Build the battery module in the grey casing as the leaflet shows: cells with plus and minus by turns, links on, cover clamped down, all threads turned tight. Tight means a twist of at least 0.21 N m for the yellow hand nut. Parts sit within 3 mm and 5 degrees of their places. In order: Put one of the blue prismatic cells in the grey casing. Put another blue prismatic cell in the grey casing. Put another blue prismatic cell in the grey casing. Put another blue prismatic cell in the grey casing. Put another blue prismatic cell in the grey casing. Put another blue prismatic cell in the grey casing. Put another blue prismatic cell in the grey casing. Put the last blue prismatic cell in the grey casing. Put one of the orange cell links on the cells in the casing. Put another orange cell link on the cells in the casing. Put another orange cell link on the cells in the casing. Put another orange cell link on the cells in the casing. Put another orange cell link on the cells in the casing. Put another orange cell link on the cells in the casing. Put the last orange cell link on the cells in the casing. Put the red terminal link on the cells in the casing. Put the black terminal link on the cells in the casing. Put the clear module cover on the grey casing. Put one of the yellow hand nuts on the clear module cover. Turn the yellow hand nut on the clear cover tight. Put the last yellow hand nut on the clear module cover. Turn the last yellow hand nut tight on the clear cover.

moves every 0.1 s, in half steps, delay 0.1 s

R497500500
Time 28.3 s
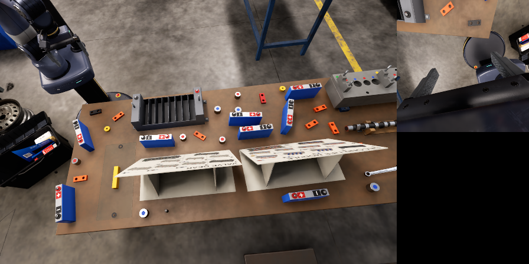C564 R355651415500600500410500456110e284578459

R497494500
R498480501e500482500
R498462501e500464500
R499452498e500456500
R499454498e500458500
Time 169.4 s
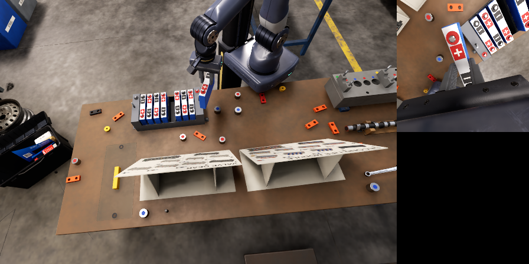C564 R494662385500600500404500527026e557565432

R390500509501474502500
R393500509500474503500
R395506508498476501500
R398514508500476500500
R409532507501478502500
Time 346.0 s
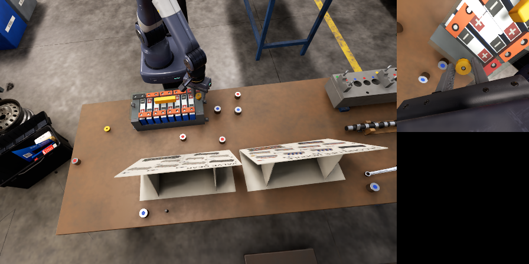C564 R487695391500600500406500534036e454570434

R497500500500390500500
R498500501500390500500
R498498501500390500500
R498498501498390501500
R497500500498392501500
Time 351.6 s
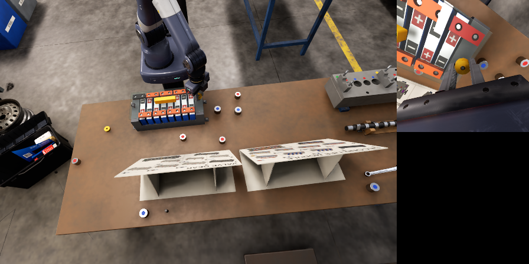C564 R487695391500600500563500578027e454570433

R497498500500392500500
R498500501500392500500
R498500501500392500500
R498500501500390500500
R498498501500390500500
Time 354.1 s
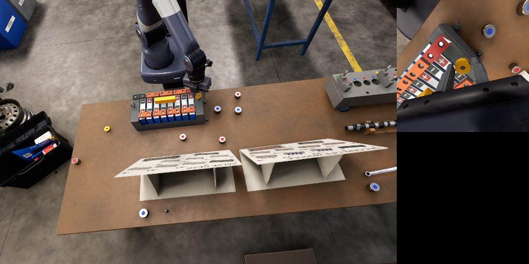C564 R487695391500600499593500464036e454570434

R498500501500398500500
R498500501500438500500
R500498500500478500500
hold
hold
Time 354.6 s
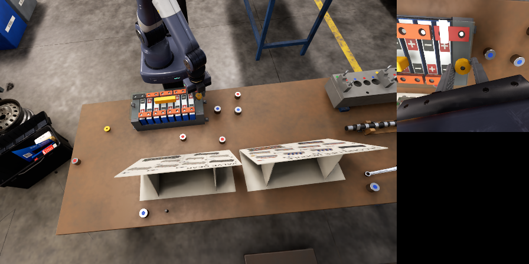C564 R487695391500600500591500542036e454570434

R496500501500546500464
R496500501500592500500
R498500501500610500500
R498498501500610500500
R498498501499608498500
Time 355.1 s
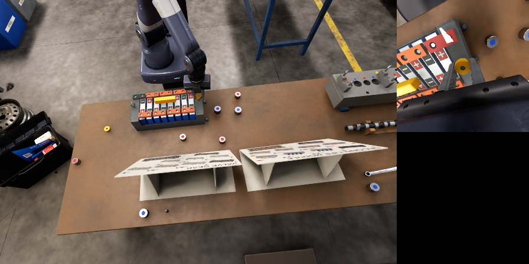C564 R487695391500600500599500487028e454570433

R498498501499610498500
R500498500502610499500
R500498500502608499500
R500498500499608498500
R500498500499610498500
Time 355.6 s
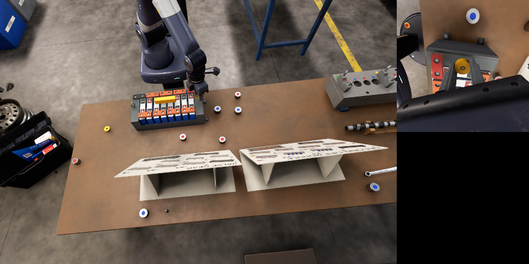C564 R487695391500600500540500408027e454570433

R500498500500610497500
R500498500499608498500
R499498498499608498500
R499498498499610498500
R499500498499610498500
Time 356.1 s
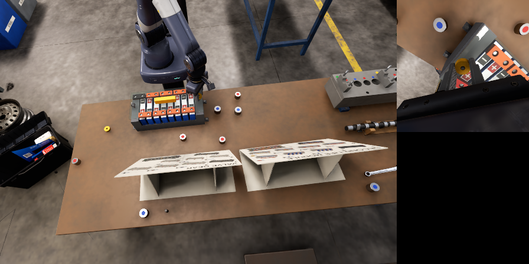C564 R487695391499600500442500419027e454570434

R499500498499608498500
R499498498499610498500
R499498498499608498500
R499498498499610498500
R499498498499610498500
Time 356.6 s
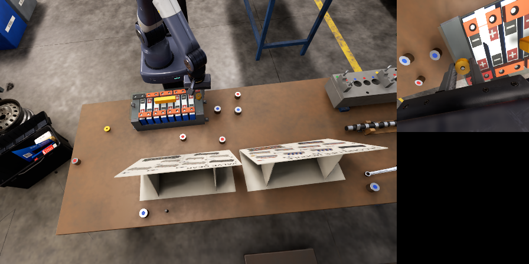C564 R487695391499600500400499509027e454570433

R499498498499610498500
R499498498499610498500
R499498498497608500500
R499498498497610500500
R499498498497610500500
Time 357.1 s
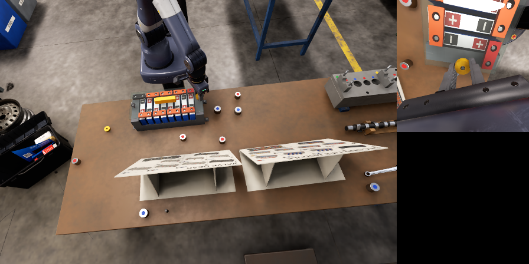C564 R487695391499600501457499590027e454570433

R497500500497610500500
R497500500497610500500
R497500500497602500500
R497498500497562500500
R497498500498522501500
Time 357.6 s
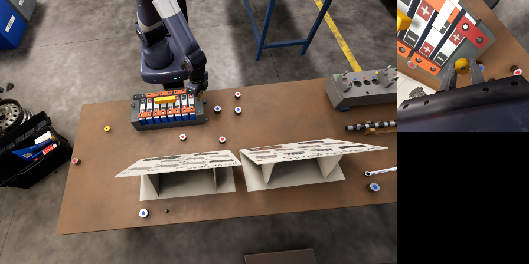C564 R487695391500600501548499588027e454570433

hold
hold
R497498500498454501510
R497498500498408501509
R497500500498390501500
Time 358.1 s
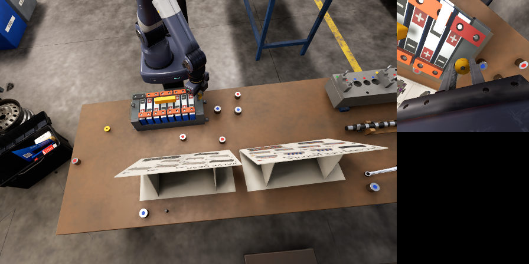C564 R487695391500600500552500585029e454570433

R498500501500390500500
R498500501500392500500
R498498501500392500500
R498498501500392500500
R498498501500392500500
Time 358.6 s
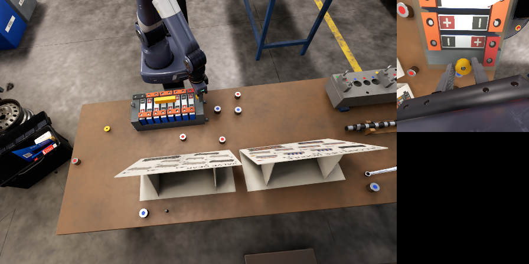C564 R487695391500600500453500588036e454570433

R497500500498390501500
R497500500498392501500
R498500501500392500500
R498498501500390500500
R498498501500392500500
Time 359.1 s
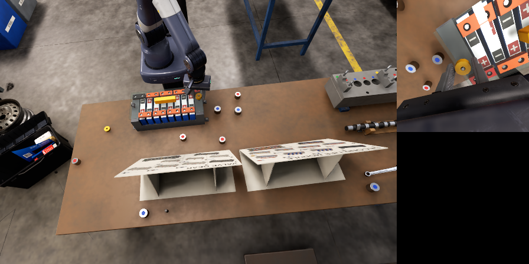C564 R487695391500600500400500504036e454570433

R498500501500390500500
R499500498501390502500
R499498498501390502500
R498498501500392500500
R497500502500390500500
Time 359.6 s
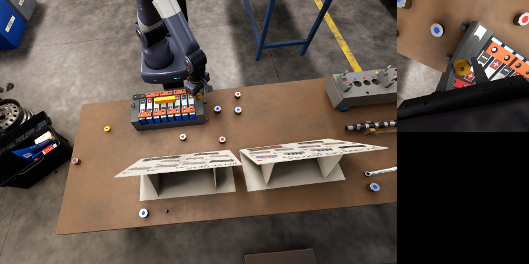C564 R487695391500600500446500416036e454570433

R498500501500392500500
R498498501500392500500
R498498501500390500500
R498500501500392500500
R497500500500392500500
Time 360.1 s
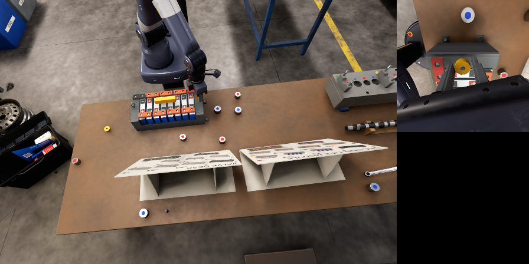C564 R487695391500600500546500411036e454570433

R497498500499390498500
R498498501499390498500
R498500501498390501500
R498500501498390501500
R500498500500398500500
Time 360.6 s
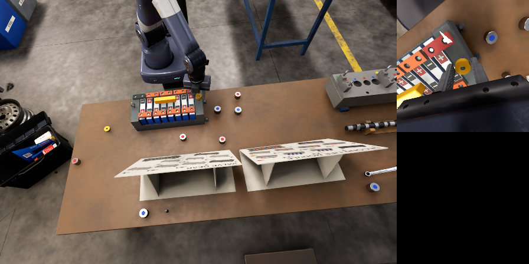C564 R487695391500600500600500494036e454570433

R497498500500438500500
R497500500
hold
hold
R498498501500546500464
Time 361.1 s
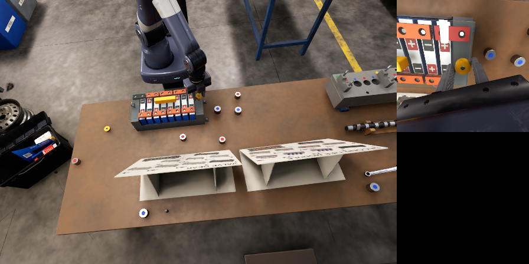C564 R487695391500600500591500542036e454570433

R498498501500592500500
R498500501499608498500
R498500501499608498500
R498500501502610499500
R500500500500610497500
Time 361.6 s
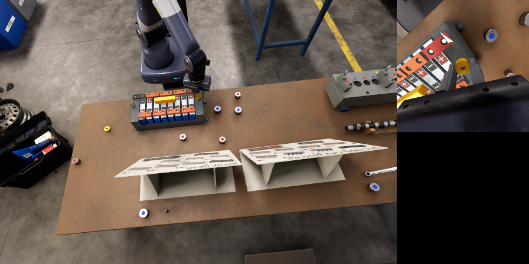C564 R487695391499600499595500468027e454570433

R500500500499608498500
R500500500499610498500
R500500500499610498500
R500500500499608498500
R500500500499610498500
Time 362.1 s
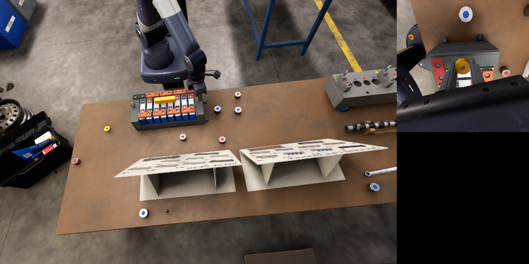C564 R487695391499600500521500402027e454570433

R500500500499610498500
R499500498499610498500
R499500498499608498500
R499500498499610498500
R499500498499610498500
